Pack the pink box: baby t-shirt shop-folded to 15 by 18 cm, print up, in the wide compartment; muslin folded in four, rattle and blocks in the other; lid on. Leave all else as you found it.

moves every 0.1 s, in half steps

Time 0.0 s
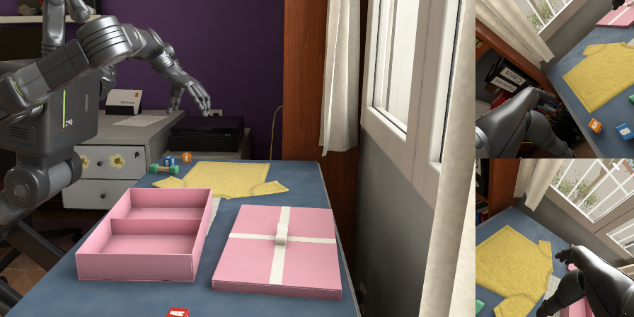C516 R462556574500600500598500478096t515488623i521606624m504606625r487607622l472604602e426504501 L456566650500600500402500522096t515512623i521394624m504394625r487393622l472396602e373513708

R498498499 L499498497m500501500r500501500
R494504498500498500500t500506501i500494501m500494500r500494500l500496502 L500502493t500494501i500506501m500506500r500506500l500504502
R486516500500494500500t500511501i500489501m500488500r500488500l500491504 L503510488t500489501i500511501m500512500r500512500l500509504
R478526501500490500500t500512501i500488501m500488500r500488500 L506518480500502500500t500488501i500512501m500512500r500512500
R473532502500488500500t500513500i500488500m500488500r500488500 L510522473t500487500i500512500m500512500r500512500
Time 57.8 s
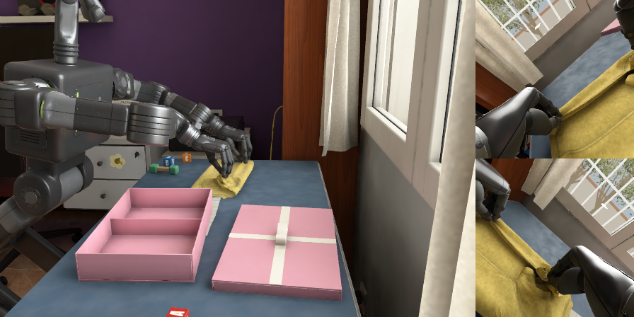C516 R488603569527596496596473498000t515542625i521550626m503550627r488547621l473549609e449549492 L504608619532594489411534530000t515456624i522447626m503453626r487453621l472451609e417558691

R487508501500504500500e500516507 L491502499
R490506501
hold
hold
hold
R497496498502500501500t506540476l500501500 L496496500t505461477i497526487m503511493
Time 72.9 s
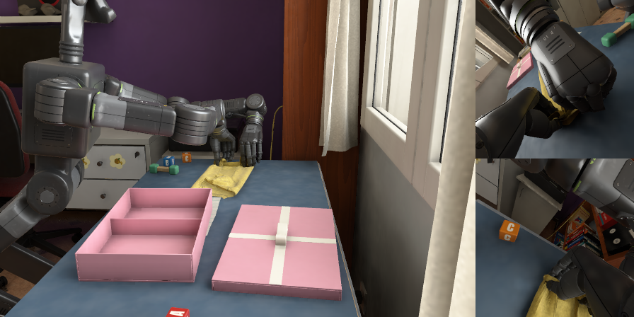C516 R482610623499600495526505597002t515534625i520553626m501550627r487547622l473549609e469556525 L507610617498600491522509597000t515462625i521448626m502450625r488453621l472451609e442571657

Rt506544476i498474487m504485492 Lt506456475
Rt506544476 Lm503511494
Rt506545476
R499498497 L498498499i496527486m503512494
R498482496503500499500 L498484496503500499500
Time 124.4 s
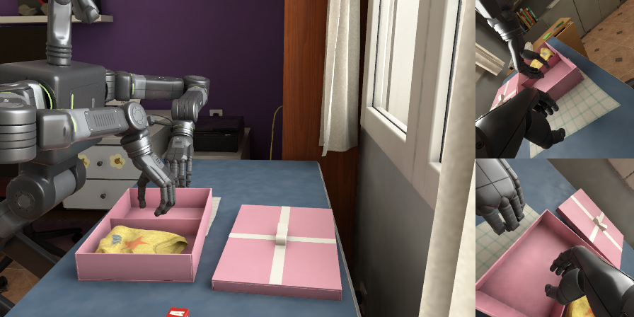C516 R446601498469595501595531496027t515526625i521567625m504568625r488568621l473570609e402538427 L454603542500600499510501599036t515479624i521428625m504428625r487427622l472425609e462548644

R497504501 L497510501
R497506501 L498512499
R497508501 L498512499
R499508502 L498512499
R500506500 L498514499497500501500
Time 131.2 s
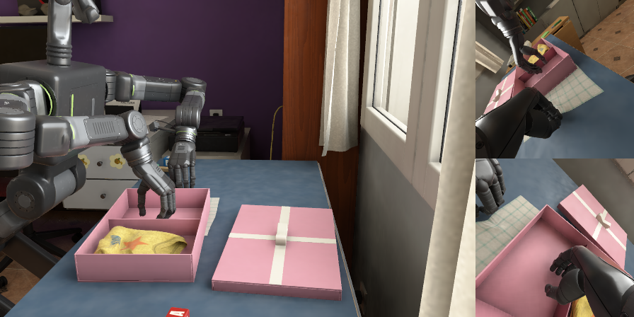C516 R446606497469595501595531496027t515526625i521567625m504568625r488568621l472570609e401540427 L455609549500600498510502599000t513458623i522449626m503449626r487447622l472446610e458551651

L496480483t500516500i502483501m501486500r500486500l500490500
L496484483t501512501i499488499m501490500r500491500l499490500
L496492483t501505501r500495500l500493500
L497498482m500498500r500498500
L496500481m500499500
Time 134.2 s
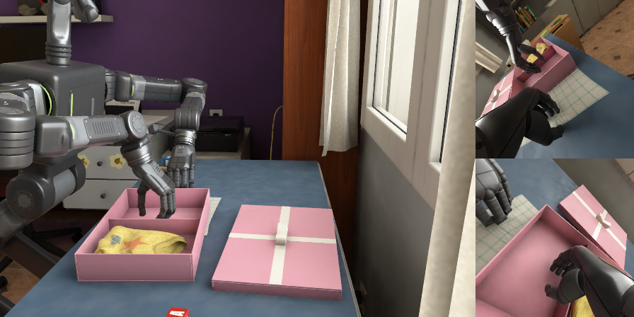C516 R446606496469595501595531496027t515526625i521567625m504568625r488568621l473569609e401540427 L455611548500600498510502599023t515472624i521434625m504433625r487433622l472431610e459552649

Rl500501500 L500504519m500504499
L500504519t500506501m500501500
L500504519m500499500
L500504519
L499504513t500507501
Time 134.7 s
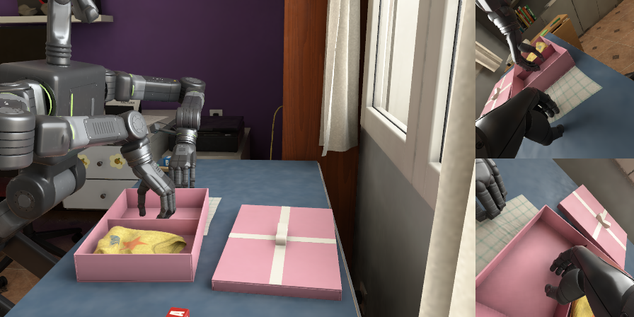C516 R446606496469595501595531496027t515526625i521567625m504568625r488568621l473570609e401540427 L455611552500600499510501599023t515472624i521434625m504434625r487433622l472431610e457551653

L499504509
hold
hold
R501484506 L500498504
R505472510 L498492503
R509466513 L498486503
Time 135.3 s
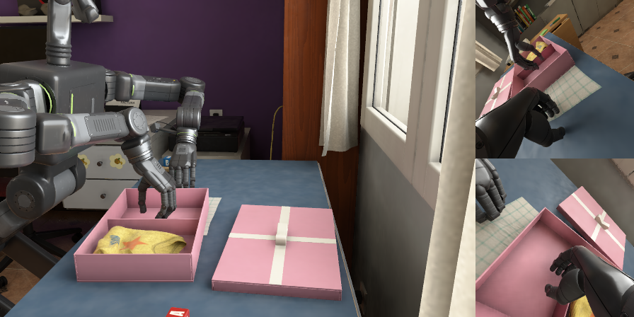C516 R446603497469595501595531496027t515526625i521567625m504568625r488568621l473570609e402539427 L455611552500600499510501599028t515477625i521434625m504434625r487433622l472431610e457551654

R510468514501500498500 L498484499t500497499
R520470517506500494500e514484509 L497488489t500495499
R531474522509502489500 L494494475
R536476525511502486500 L496498469
R538478526511502486500 L496500469
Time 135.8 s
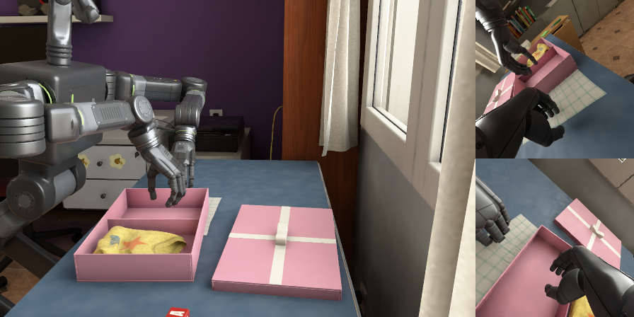C516 R453596502476597507597525496027t515526625i521567625m504568625r488568621l473570609e405536429 L455609548500600499510501599024t515473624i521434625m504434625r487433622l472431610e459551650

R536478525511500486500 L495500471
R536478525512500484500 L494498472
R541486526512502484500 L495502482
R546496529511502483500 L497508493
R547500530510502485500
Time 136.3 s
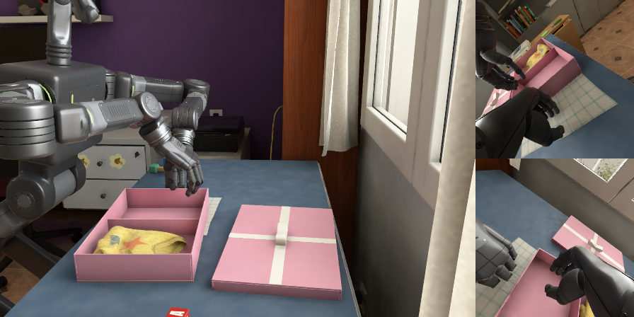C516 R465593509489598517599512497027t515526625i521567625m504568625r488568621l473570609e409538431 L454610543500600499510501599024t515473624i521434625m504434625r487433622l472431610e461552644

R548500528511500486500
R548500525512500484500
R543502525511502486500
R535512520506502490500
R525524513
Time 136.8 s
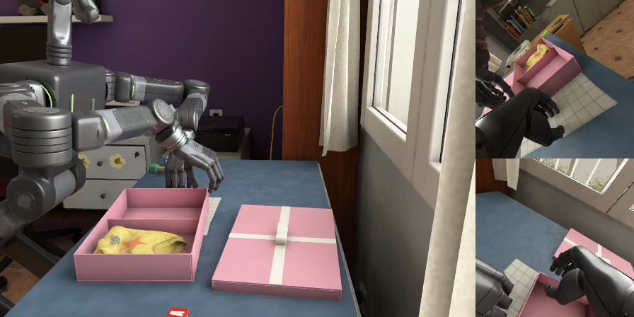C516 R477594516501597526600500497027t515526625i521567625m504568625r488568621l473570609e414542434 L454610543500600499510501599024t515473624i521434625m504434625r487433622l472431610e461553644

R510528506e508510505
R501524503500500500500
R497522501
R497522501
R497514501
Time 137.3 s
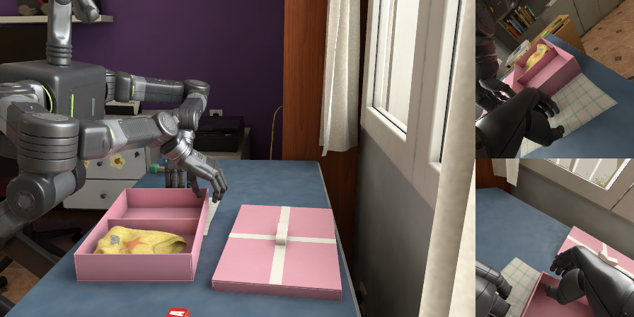C516 R479601517501597526600500497027t515526625i521567625m504568625r488568621l473570609e416545435 L454610543500600499510501599024t515473624i521434625m504434625r487433622l472431610e461553644

hold
hold
hold
R500496500t500506500i500495500m500495500r500496500l499495500
R502496501
R502498501t500506500i500495500m500495500r500496500l500495500
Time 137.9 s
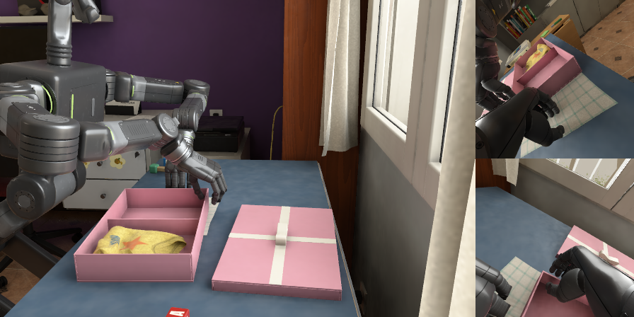C516 R479602517501597526600500497017t516531625i521563625m504563625r488564621l472566609e416546436 L454610543500600499510501599024t515473624i521434625m504434625r487433622l472431610e461553644

Rt500505500i500495500m500495500r500496500l500495500
Rt499505500i500495500m500495500r500496500l500495500
Rt499505500i500494500m500495500r500496500l500495500
Rt500505500i500494500m500495500r500496500l500495500
Rt500505500i500494500m500495500r500496500l500495500
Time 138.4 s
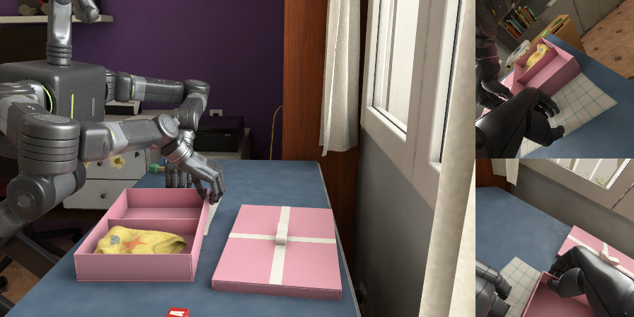C516 R479602517501597526600500497003t515538625i521555626m504556625r488558621l472558609e416546436 L454610543500600499510501599024t515473624i521434625m504434625r487433622l472431610e461553644

Rt500500499i500494500m500495500r500495500l500495500
Rt500503499i499498499m500500499r500494500l500494500
Rt501510497i499496498m500499499r500493500l500495500
Rt502517494i499493496m500498498
Rt502521492i500493496m500497498r500498499
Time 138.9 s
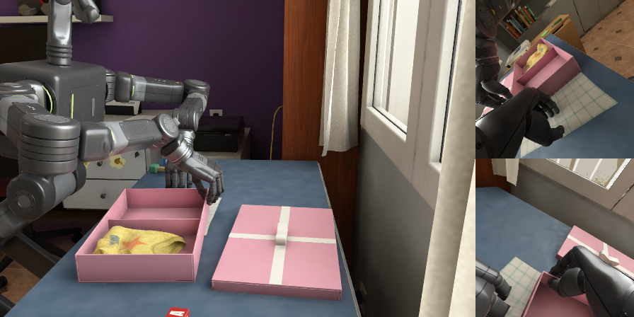C516 R479602517501597526600500497000t515539624i521552626m504553624r487552622l472552610e416546436 L454610543500600499510501599024t515473624i521434625m504434625r487433622l472431610e461553644

Rt502520493m500497499r501496498l501498499
Ri499491496
Rr501496498
Rm501496498
R497496501
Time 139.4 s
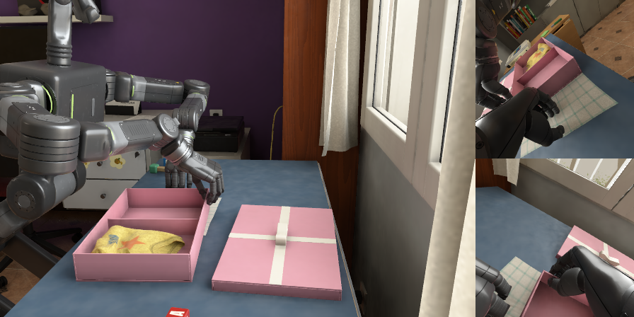C516 R479602517501597526600500498000t515540625i521553625m504553625r487552622l472552609e416546436 L454610543500600499510501599024t515473624i521434625m504434625r487433622l472431610e461553644

R498492499503502499500
R498488499504502500500
R498488499504500500500
R498488499504500500500
R499486497506502499500
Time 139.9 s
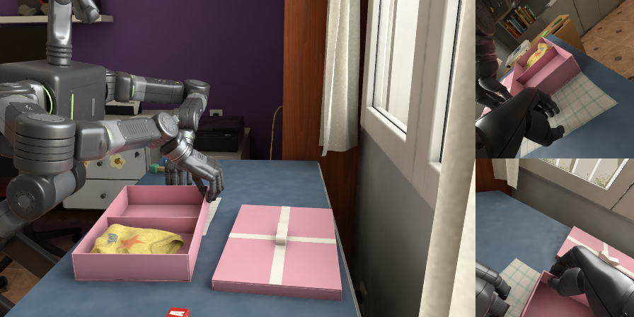C516 R479600516501596529600500498000t515540625i521553625m505553624r487552622l472552609e414545435 L454610543500600499510501599024t515473624i521434625m504434625r487433622l472431610e461553644

R498486499
R497490501503502499500
hold
R499496502
R499496502502500501500
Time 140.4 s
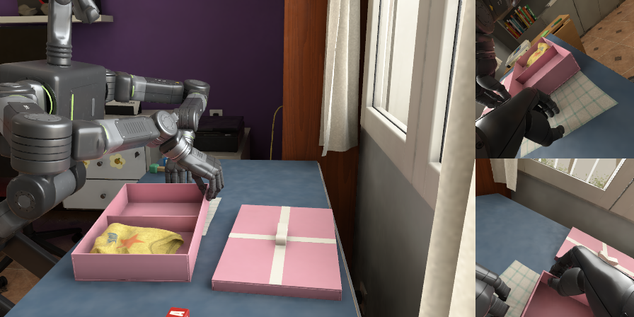C516 R479598516501595531600500497000t515540625i521553625m505553624r487552622l472552609e413545434 L454610543500600499510501599024t515473624i521434625m504434625r487433622l472431610e461553644

hold
hold
hold
L499502502
L499504502
L499506502
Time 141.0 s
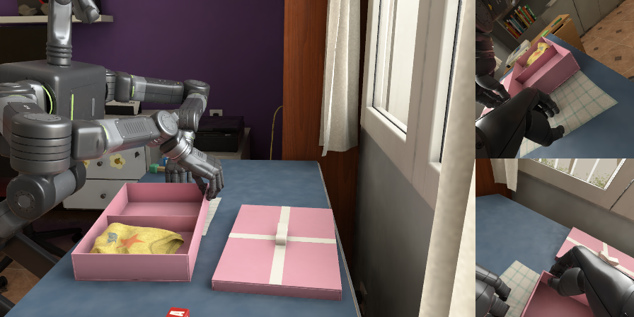C516 R479598516501595531600500498000t515540625i521553625m505553624r488552622l472552609e413545434 L454611543500600499510501599024t515473624i521434625m504434625r487433622l472431610e461553644

L499504502
L501502506
L507502511
L512502519e495490516
L516502524e493490519
